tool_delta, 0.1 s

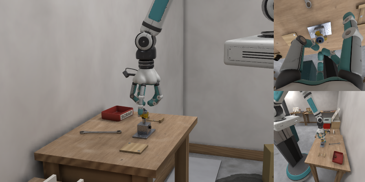R 31 376 1394, 0 100 0, 100 0 3, 13, tips 0 -14 132, 93 -31 144, 10 10 132, -6 15 133, -93 -30 143. Base. Camera 498, -1 22 98, 100 2 0

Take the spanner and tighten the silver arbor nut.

R485516499500500495516t500491500i516495489m504509500r493504499l485495490 B500500500
